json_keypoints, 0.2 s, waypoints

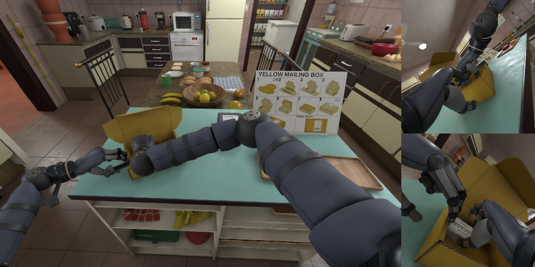R 648 43 48, 45 -4 -89, 89 9 45, 43, tips 15 7 125, 14 86 125, 6 43 74, -10 41 64, -22 39 58. L 600 126 56, 20 -69 -69, -14 68 -72, 45, tips 15 -17 125, 24 -77 126, 6 -77 125, -10 -41 66, -21 -39 60. Base. Head -19 40. Camera 130 -27 537, 73 -25 -64, -32 -95 0
{"right": {"points": [593.6, 47.4, 155.4, 619.9, 39.9, 34.4, 675.8, 45.8, 62.6], "thumb": [15.1, 6.8, 124.6], "index": [14.5, 85.8, 125.3], "middle": [6.3, 43.5, 73.9], "ring": [-9.7, 40.7, 64.3], "little": [-21.6, 38.6, 58.5]}, "left": {"points": [576.3, 208.8, 138.8, 595.7, 147.8, 32.2, 604.7, 103.5, 79.0], "thumb": [14.9, -16.8, 124.5], "index": [23.9, -77.1, 125.7], "middle": [6.4, -76.7, 125.3], "ring": [-9.7, -40.5, 66.0], "little": [-21.2, -39.3, 59.7]}, "base": [0.0, 0.0, 0.000], "head": [-0.326, 0.695]}

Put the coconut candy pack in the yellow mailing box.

{"right": {"points": [593.5, 47.6, 153.7, 620.5, 40.4, 32.8, 676.7, 46.2, 61.6], "thumb": [15.1, 6.5, 124.6], "index": [14.5, 86.0, 125.3], "middle": [6.3, 43.7, 73.3], "ring": [-9.7, 40.6, 65.5], "little": [-21.5, 38.6, 59.3]}, "left": {"points": [576.9, 207.8, 134.6, 595.8, 146.7, 28.6, 604.7, 104.7, 71.9], "thumb": [14.8, -16.5, 124.8], "index": [24.0, -76.8, 125.8], "middle": [6.3, -69.1, 123.6], "ring": [-9.9, -40.3, 65.5], "little": [-21.3, -39.3, 59.3]}, "base": [0.1, 0.0, 0.000]}
